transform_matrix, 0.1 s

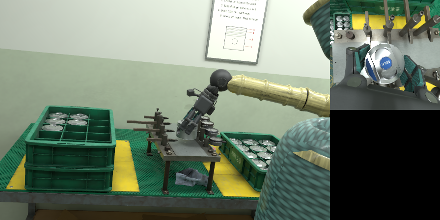R 699 -435 977, 42 22 -88, 48 -88 1, 83. Camera -37 742 1368, 57 -79 -23, -79 -60 11
matrix: 0.771 0.475 0.424 0.699 0.420 -0.880 0.222 -0.435 0.478 0.007 -0.878 0.977; gripper: 0.083

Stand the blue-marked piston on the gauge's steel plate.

matrix: 0.771 0.475 0.424 0.700 0.420 -0.880 0.221 -0.437 0.478 0.007 -0.878 0.976; gripper: 0.073
